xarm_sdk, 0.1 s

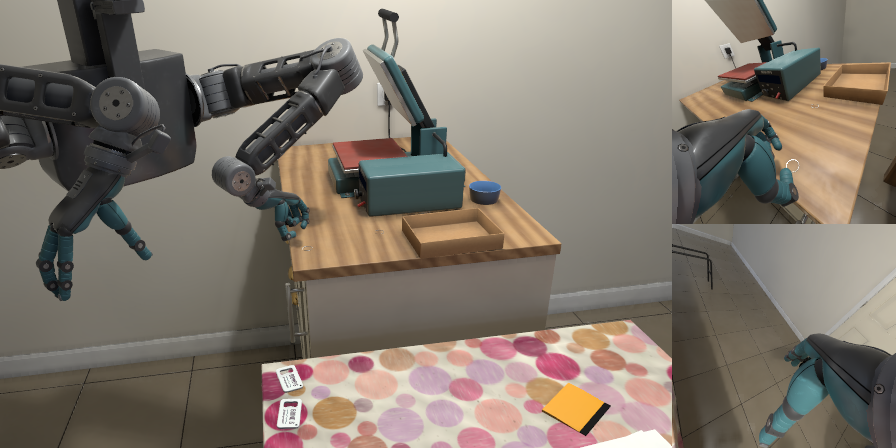R 574 -262 244, 8 9 -99, 2 -100 -9, 96, tips 15 -12 123, 21 106 124, 4 106 125, -13 107 122. L 352 238 42, 32 16 -94, 35 -94 -4, 18, tips 17 -24 106, 17 -70 107, 6 -44 73, -10 -40 66. Base. Camera 1280 -451 612, -68 59 -43, 67 74 -4
right.set_servo_cartesian([574.0, -261.5, 244.5, -175.1, -4.9, 0.8])
right.set_gripper_position(850)
right.move_thumb(14.9, -12.0, 123.1)
right.move_index(21.1, 105.6, 124.2)
right.move_middle(3.9, 106.3, 125.3)
right.move_ring(-12.6, 106.7, 121.6)
left.set_servo_cartesian([351.6, 238.2, 41.6, -177.7, -20.6, 19.8])
left.set_gripper_position(163)
left.move_thumb(16.7, -23.6, 105.7)
left.move_index(17.0, -70.1, 106.9)
left.move_middle(6.2, -43.9, 73.4)
left.move_ring(-10.2, -40.2, 65.6)
base.move(0.0, 0.0, 0.0)

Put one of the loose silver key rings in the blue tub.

right.set_servo_cartesian([573.7, -261.3, 244.4, -175.1, -4.9, 0.8])
left.set_servo_cartesian([354.7, 247.8, 26.6, -177.7, -20.6, 19.8])
left.set_gripper_position(95)
left.move_thumb(17.7, -30.6, 104.7)
left.move_index(18.0, -63.1, 104.9)
left.move_middle(6.2, -43.9, 71.4)
left.move_ring(-10.2, -40.2, 63.6)
base.move(-0.1, 0.0, 0.0)
